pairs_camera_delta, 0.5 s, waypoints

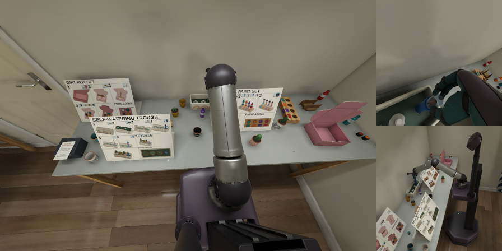R 254 -255 939, 3 53 84, 78 -54 32, 19, tips 15 28 124, 25 61 125, 6 61 125, -10 43 56, -22 42 51. Base. Camera 1589, 0 -55 -84

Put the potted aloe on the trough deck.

position x=+0 y=+0 z=+1 grip=+16 thumb thumb_x=+0 thumb_y=-6 thumb_z=+0 index index_x=-1 index_y=+11 index_z=+0 middle middle_x=+0 middle_y=+10 middle_z=+0 ring ring_x=+0 ring_y=-2 ring_z=+6 little little_x=+0 little_y=-2 little_z=+5 | base forward=+0 left=+0 turn_left=+0.0
